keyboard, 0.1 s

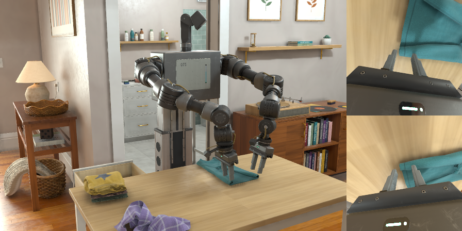R 237 597 1528, 15 98 16, -46 -8 88, 39. L 378 598 1604, -22 98 -3, -46 -7 89, 39. Base. Camera 1445, 0 21 98, 100 1 0

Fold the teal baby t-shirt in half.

R> f1 L> f1 w1
